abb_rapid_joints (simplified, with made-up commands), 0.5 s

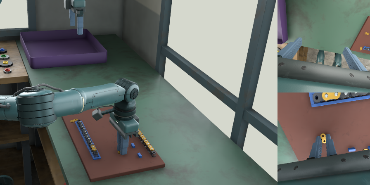R joints 117 50 -123 84 -72 81 22, 516 -340 27, 0 0 -100, -9 100 0, 13. L joints 140 23 -127 64 -45 100 -150, 507 202 266, 0 0 -100, 0 -100 0, 110. Torso joints 266. Base. Camera 127 -1281 727, 38 82 -44, 92 -39 7
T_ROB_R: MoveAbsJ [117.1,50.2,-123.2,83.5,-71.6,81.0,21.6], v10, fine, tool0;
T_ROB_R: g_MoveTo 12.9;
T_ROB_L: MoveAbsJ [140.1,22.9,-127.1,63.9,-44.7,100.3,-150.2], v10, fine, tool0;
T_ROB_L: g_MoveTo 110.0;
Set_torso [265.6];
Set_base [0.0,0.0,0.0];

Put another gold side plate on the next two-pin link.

T_ROB_R: MoveAbsJ [119.6,50.9,-121.2,84.8,-71.2,84.8,15.0], v60, fine, tool0;
T_ROB_R: g_MoveTo 0.0;
Set_base [-0.1,0.0,0.0];
